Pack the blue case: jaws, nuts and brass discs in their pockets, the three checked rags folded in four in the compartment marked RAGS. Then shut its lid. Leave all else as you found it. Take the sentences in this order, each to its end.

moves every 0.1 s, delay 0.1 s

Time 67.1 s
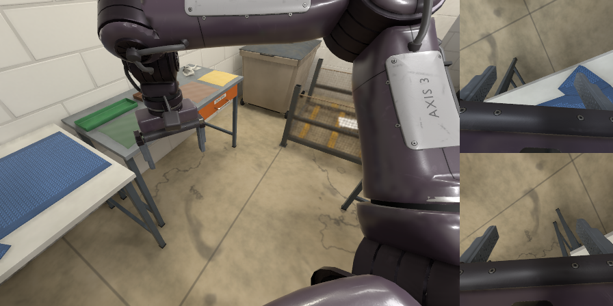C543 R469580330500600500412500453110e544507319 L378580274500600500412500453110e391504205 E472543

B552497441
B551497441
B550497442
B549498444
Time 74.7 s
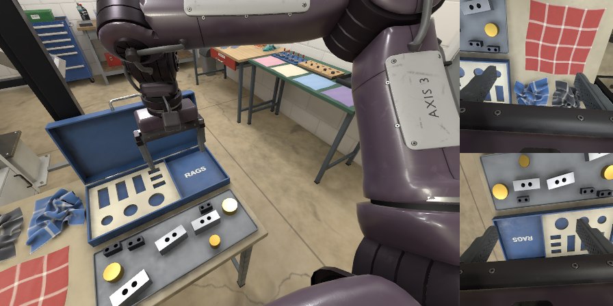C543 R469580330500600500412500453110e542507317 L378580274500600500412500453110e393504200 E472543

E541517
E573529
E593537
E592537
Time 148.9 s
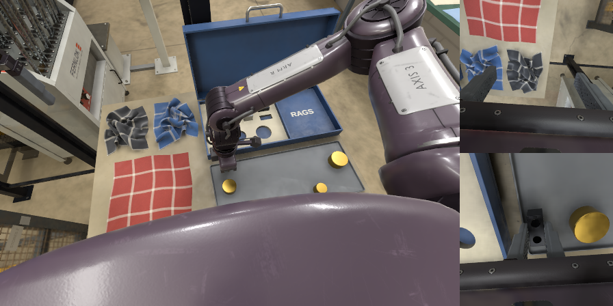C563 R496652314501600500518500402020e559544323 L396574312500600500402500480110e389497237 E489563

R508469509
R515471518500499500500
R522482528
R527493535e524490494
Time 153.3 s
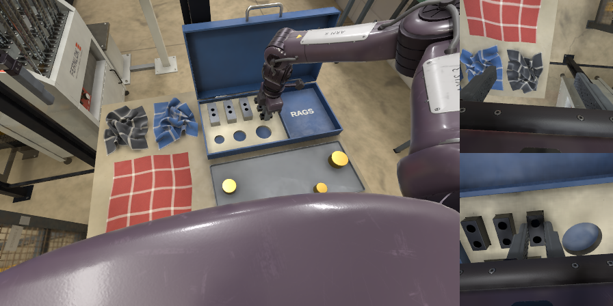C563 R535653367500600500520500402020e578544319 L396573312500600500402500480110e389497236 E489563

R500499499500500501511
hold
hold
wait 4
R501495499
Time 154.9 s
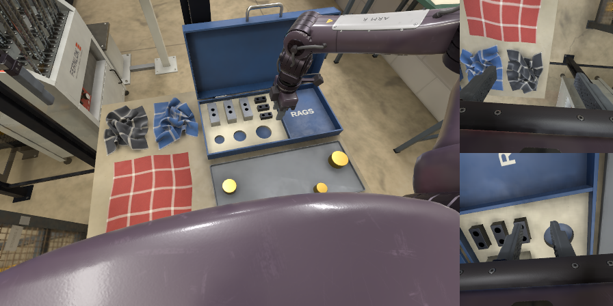C563 R547640357500600501507501400048e598539308 L396573312500600500402500480110e389497236 E489563

R539500470500512500506
R538499470500512500500
R538500469499512500506
R538500469499512500500
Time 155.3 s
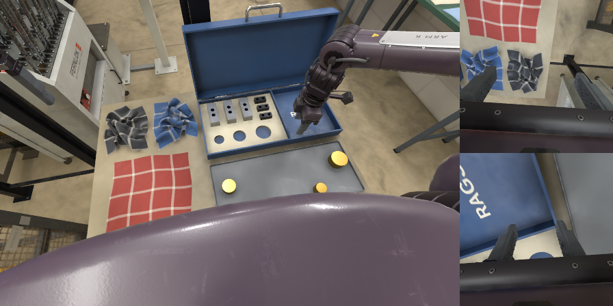C563 R564640344500600501488501401060e613541293 L396573312500600500402500480110e389497237 E489563

R538500470500512500506
R539500470500512500500
R539500470500512500507
R537500470500513500500
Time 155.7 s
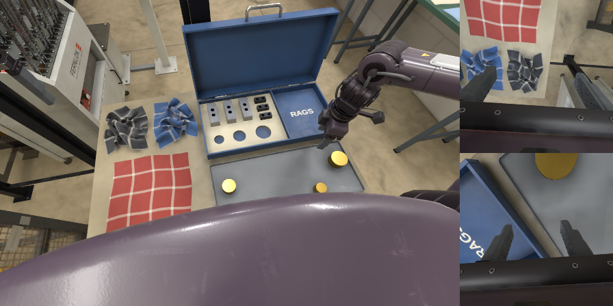C563 R581641331500600501470501405072e624547272 L396573312500600500402500480110e388497237 E489563

R535504472500513499500
R526515480499508499500
R514525488499503500500
R505524496
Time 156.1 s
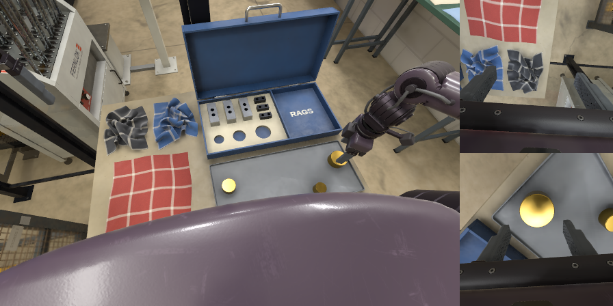C563 R594645322500600500456500410073e627552261 L396573312500600500402500480110e388497238 E489563

R501518499
R500512499
R499509498
R500506498
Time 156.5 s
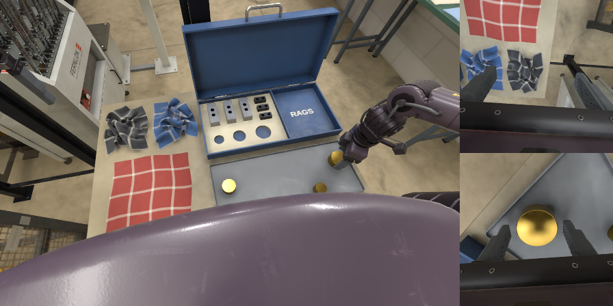C563 R595653321500600500456500410073e627551262 L396573312500600500402500480110e388497237 E489563

R500503500
R499501500
R499500499
hold
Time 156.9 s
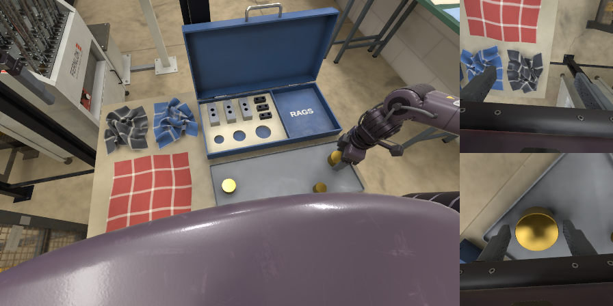C563 R595655321500600500456500410073e627551263 L396573312500600500402500480110e388497237 E489563

R500499499500500500460
R500499499500500500460
R499499499500500500460
hold
R499499499501500500460
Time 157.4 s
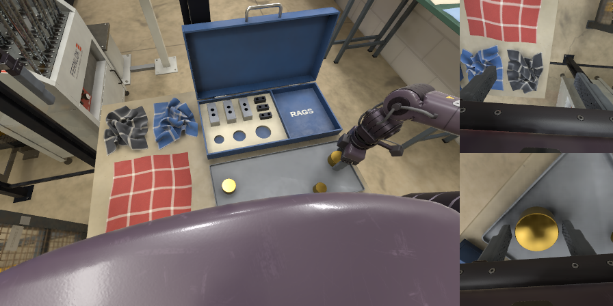C563 R595655321500600500456500410058e627551263 L396573312500600500402500480110e388497237 E489563

R500499499501500500490
R500499499500500499490
R500499499500500499490
hold
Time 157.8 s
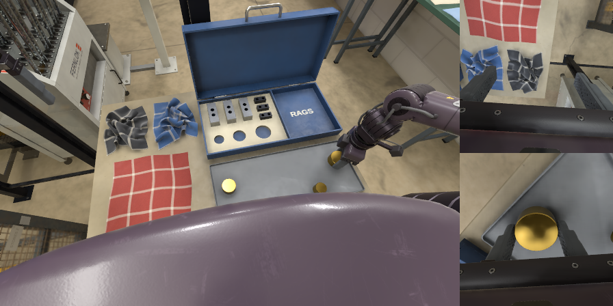C563 R595655321500600500456500410057e627551263 L396573312500600500402500480110e388497237 E489563

hold
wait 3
R500495499
R500488499
R499478500
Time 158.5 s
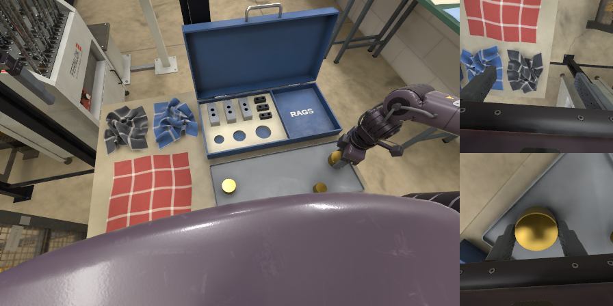C563 R595654320500600500456500410057e627551262 L396573312500600500402500480110e388497237 E489563

R497470500
R486466504
R474468510
R463480516
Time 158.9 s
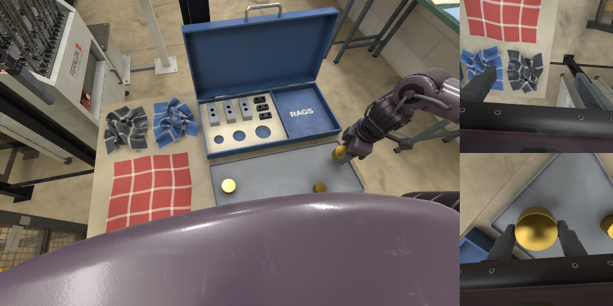C563 R591642322500600501456501410057e626550264 L396573312500600500402500480110e388497237 E489563

R456492519
R454497519
R454497519
R454497518
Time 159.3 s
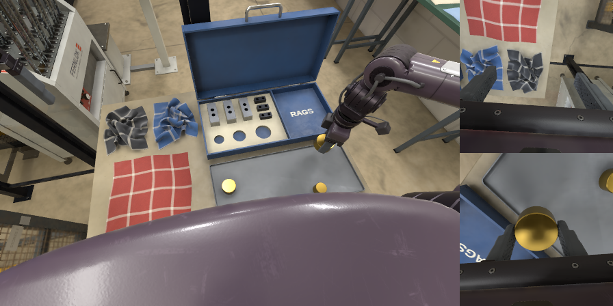C563 R573639330501600500456500410057e620545283 L396573312500600500402500480110e388497237 E489563

R455496518
R455497518e467491542
R455497519e465493539
R455497519e463495535
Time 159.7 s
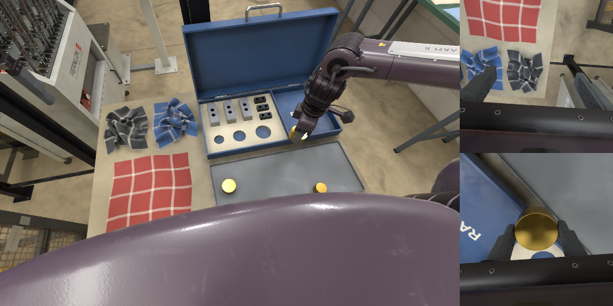C563 R553640339501600500456500410057e606542302 L396573312500600500402500480110e388497236 E489563

R456498518e461497532
R462500516e465500526
R468505512e470504520
R481512506e479508513
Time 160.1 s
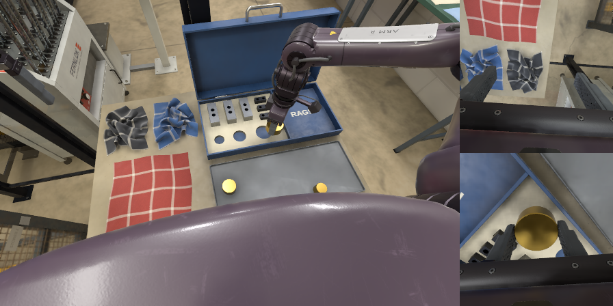C563 R535641347501600500456500410057e591542313 L396574312500600500402500480110e389497236 E489563

R493516503e489508507
R500513500e494506504 Le501500504
R501507499e497504502
R501502499e499502501
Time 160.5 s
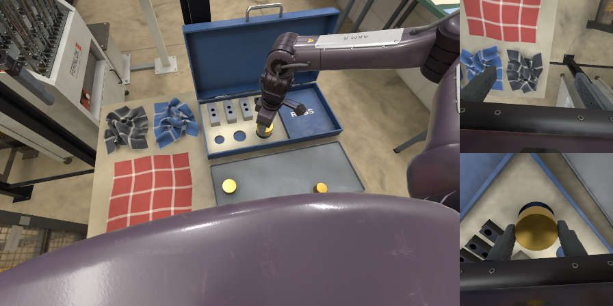C563 R531647348501600500456500410057e588545315 L396573311500600500402500480110e389497236 E489563

Re499500501
hold
hold
hold
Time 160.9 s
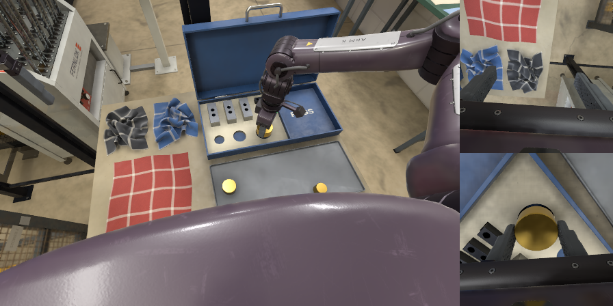C563 R531648349501600500456501410057e588545315 L396573311500600500402500480110e389497236 E489563

hold
R500498499
R500499499500500501500
R501500499
R501501499
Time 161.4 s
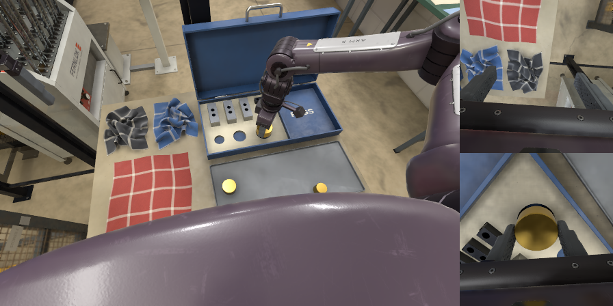C563 R531649349500600500456500410057e588546315 L396573311500600500402500480110e389497236 E489563

R501502499
R500502499
R500502499
R500503499
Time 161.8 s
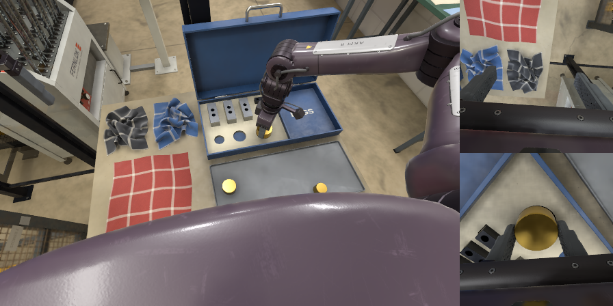C563 R531651349500600500456500410057e588547315 L396573311500600500402500480110e389497236 E489563

R500503499
R500501499
R501501499
R501501498
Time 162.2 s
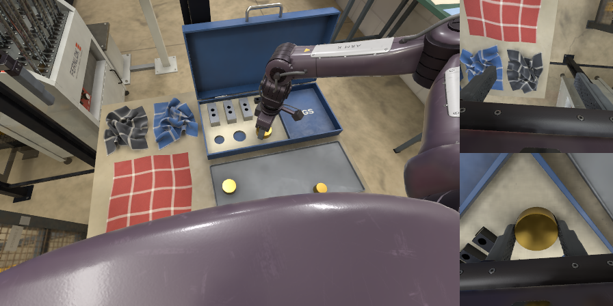C563 R531653349500600500456500410057e588548315 L396573311500600500402500480110e389497236 E489563

hold
R500500498
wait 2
R500501499500501500514
R500500499500501500510
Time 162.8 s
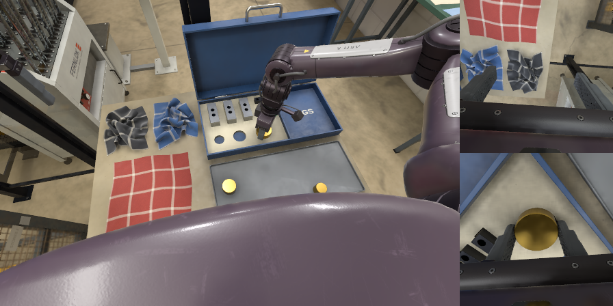C563 R531653349500600500455500411057e587548315 L396573312500600500402500480110e389497236 E489563

R501500499500500500500
hold
hold
hold
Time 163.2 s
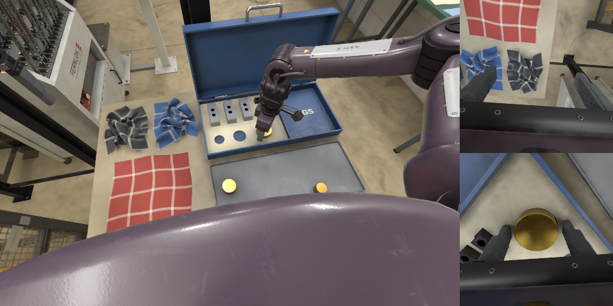C563 R531653349500600500455500411067e587548315 L396573312500600500402500480110e389497237 E489563

hold
hold
R500495499
R501489498
R501480498
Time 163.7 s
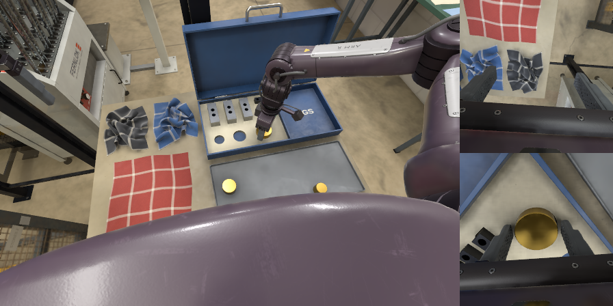C563 R531651349500600500455500411067e588547315 L396573312500600500402500480110e389497236 E489563

R504474495500500500503
R513478482e516489490
R523486470500500500495e528491482
R529493463
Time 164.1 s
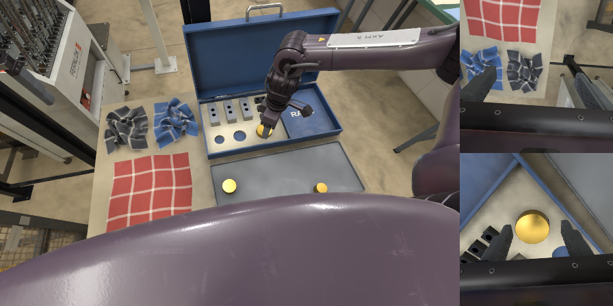C563 R537642342500600500455500411070e597542309 L396573312500600500402500480110e389497236 E489563

R531497460499500500490
R531500460
R530500461500500500493
R529500460
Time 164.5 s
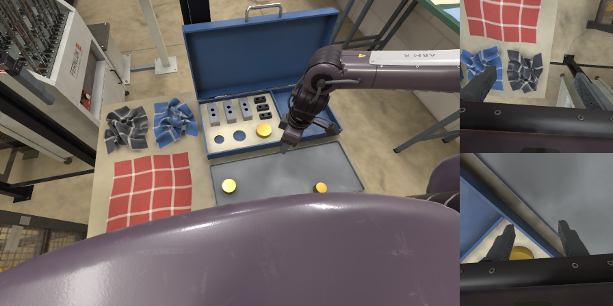C563 R550642325500600500455500411058e612544295 L396573312500600500402500480110e388497237 E489563

R530499460500500500497
R530500460
R530500460
R530500460
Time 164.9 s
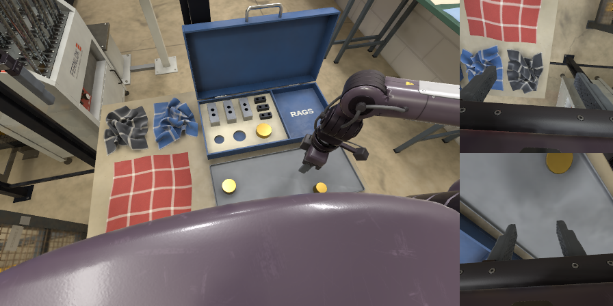C563 R563642307499600500455500411055e624548273 L396573312500600500402500480110e388497237 E489563

R528503462499500500497
R522512470
R515521480500500499500
R507522491
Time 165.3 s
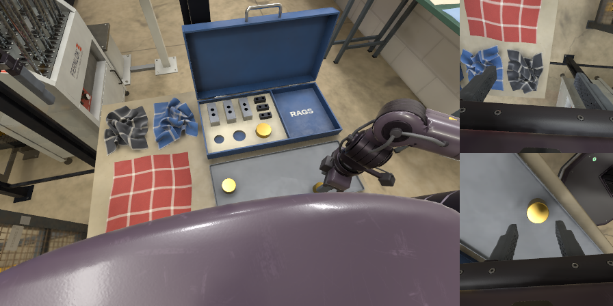C563 R573647295500600500455500411052e628551254 L396573312500600500402500480110e388497238 E489563

R502518498
R500513499
R500510499
R500507498
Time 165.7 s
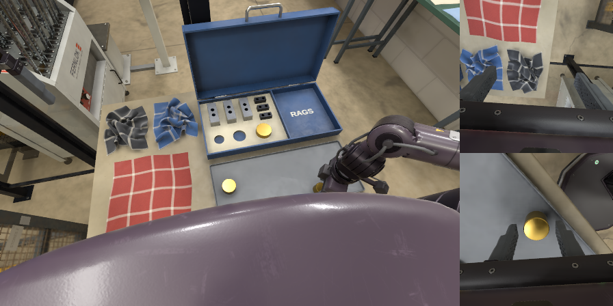C563 R574654294500600500455500411052e628551256 L396573312500600500402500480110e389497237 E489563

R500504499
hold
hold
R500499499500500500460
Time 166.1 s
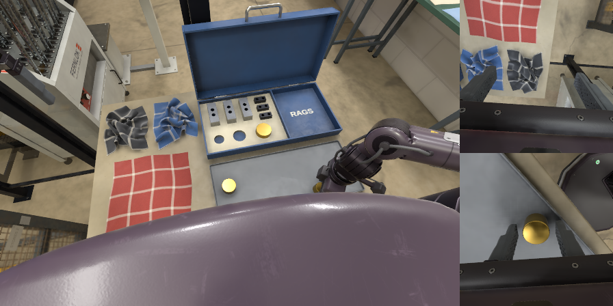C563 R574655294500600500455500411052e628551257 L396573312500600500402500480110e388497237 E489563

R500499499500500500460
R500499499500500500460
hold
R500500499500500500460
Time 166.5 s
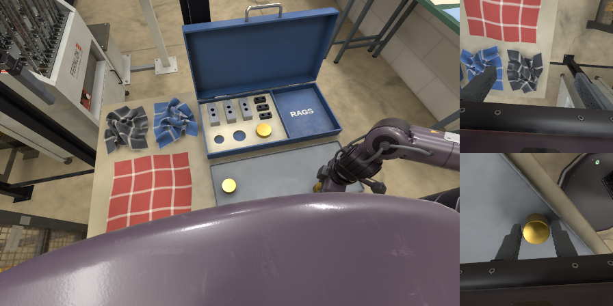C563 R574655294500600500455500410035e628551257 L396573312500600500402500480110e388497237 E489563

R500500499500500500490
R500500499500500500490
R500500499500500500490
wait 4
R500495499
R500490499
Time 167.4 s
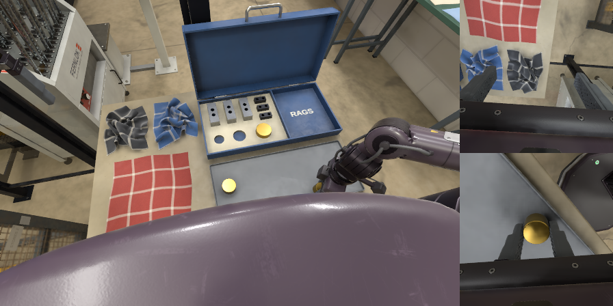C563 R574654294500600499455499410035e628551257 L396573312500600500402500480110e388497237 E489563

R499481499
R497473500
R489470505
R480472510
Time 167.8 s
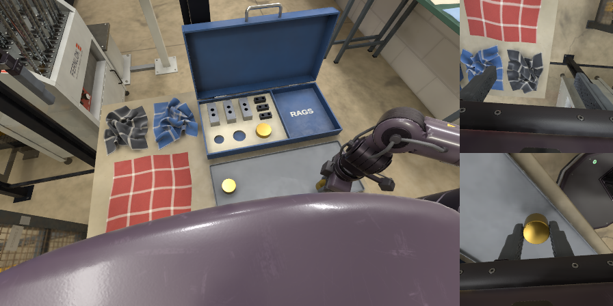C563 R571644295500600500455500411035e628550255 L396573312500600500402500480110e388497238 E489563

R470481516
R462492521
R458498522
R458498522
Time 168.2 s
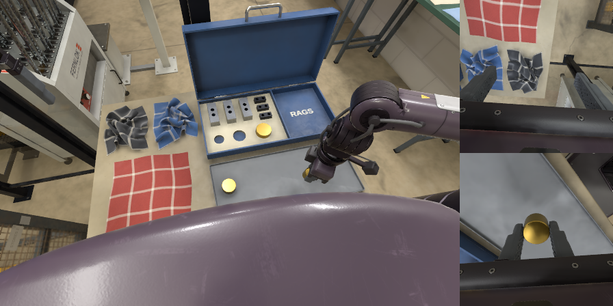C563 R556639304500600499455499411035e621548280 L396573312500600500402500480110e388497237 E489563

R459498521
R459498520501500501500
R459498521
R458498522e458491540 Le501500504
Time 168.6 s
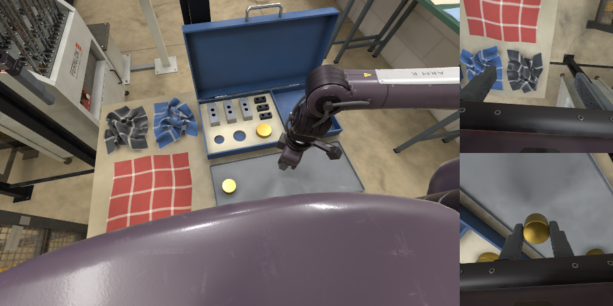C563 R538639314500600500455500411035e606547302 L396573312500600500402500480110e389497237 E489563

R459499522e457486535
R460499522e458491529
R460498522
R459498522
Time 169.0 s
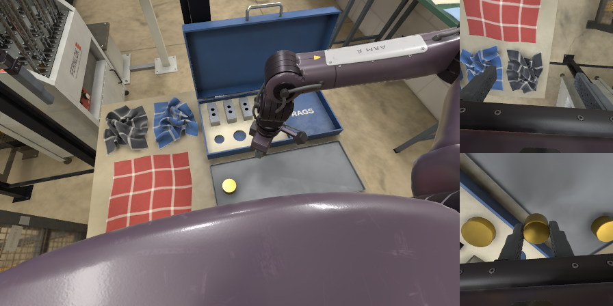C563 R520639324500600500455500411035e588543315 L396573312500600500402500480110e389497236 E489563

R460499521
R460498521e456494514
R460498521e454489512 Le502499503
R462499521e456493508
